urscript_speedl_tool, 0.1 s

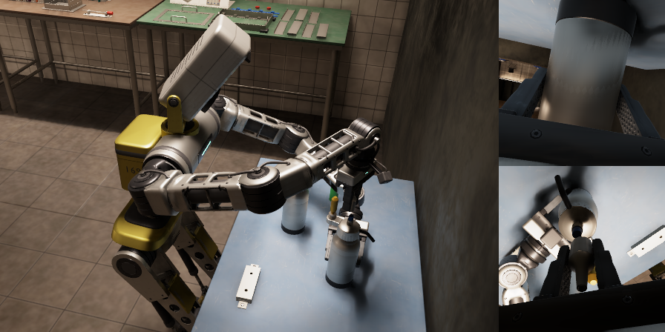R 283 763 938, 0 100 -1, -67 -1 -74, 25. L 292 969 939, -25 42 -87, 96 0 -28, 76. Base. Camera 1050, 2 57 82, 100 -3 0

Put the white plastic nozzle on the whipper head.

speedl(in_tool([0.000, 0.000, 0.000, 0.00, 0.00, 0.00]), a=5) # right
rq_move(220) # right
speedl(in_tool([0.000, 0.000, 0.000, 0.00, 0.00, 0.00]), a=5) # left
rq_move(102) # left
set_base([0.000, 0.000, 0.00])
